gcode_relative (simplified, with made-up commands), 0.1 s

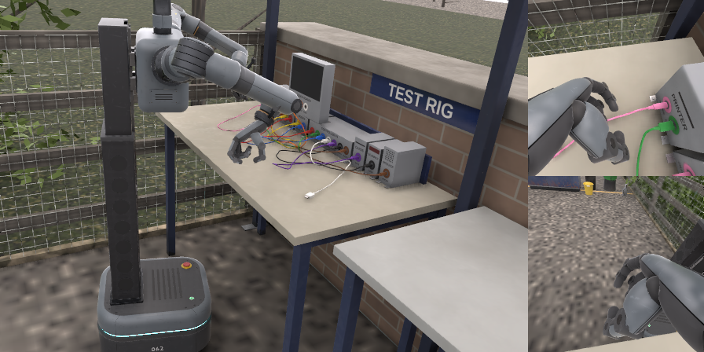R 279 -437 990, 4 -47 -88, -97 19 -15, 18, tips 17 23 108, 26 71 109, 6 44 75, -13 40 67. L 477 493 923, 56 -15 -82, 42 -80 43, 20, tips 17 -21 108, 26 -71 109, 6 -44 75, -13 -40 67. Base. Camera -26 -1766 1568, 24 88 -41, 97 -23 7

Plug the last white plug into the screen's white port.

T1 G91 G1 X0.0 Y0.0 Z0.0 A0.0 B0.0 C0.0 S18.4
T2 G91 G1 X-6.7 Y-21.1 Z8.3 A0.8 B0.0 C-4.7 S20.4
